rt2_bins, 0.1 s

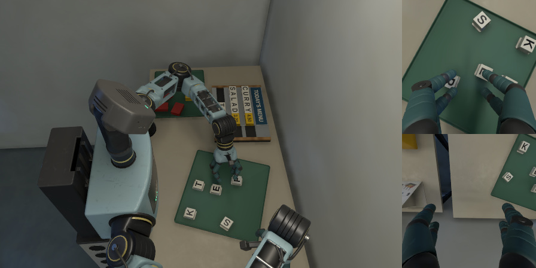R 427 -262 302, 0 0 -100, 0 100 0, 112, tips 19 -66 131, 19 66 131, -19 66 131, -19 -66 131. L 374 116 81, 4 -37 -93, -99 -12 0, 44, tips 19 30 131, 19 -30 131, -19 -30 131, -19 30 131. Base. Camera 225 -491 1162, 5 60 -80, 100 -8 0

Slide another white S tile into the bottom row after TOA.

0 128 128 128 128 128 128 0 128 128 128 128 128 128 128 128 128 128 128 128 125 110 128 129 128 109 154 128 128 128 128 128 128 128 128 128 128 128 128 128 128 128
